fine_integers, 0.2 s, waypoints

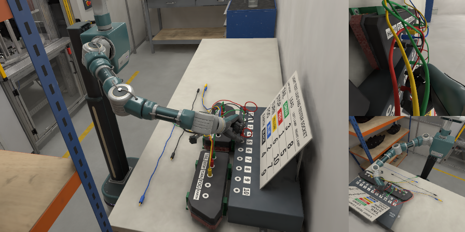R 750 -337 103, 78 2 -63, -3 100 0, 0, tips 17 35 106, 18 57 108, 6 45 63, -10 43 56, -22 42 51. Base. Camera 776 -1198 788, -28 79 -55, 96 27 -10
75012,-33651,10285,-324,22515,136,48,1696,3546,10615,1843,5701,10822,639,4488,6305,-991,4260,5566,-2184,4220,5061,0,0,0

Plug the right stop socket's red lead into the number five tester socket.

74822,-33730,9182,-377,22618,99,0,2018,5313,9501,2222,3962,9586,641,4417,6283,-1004,4280,5557,-2144,4222,5047,-3,-2,2
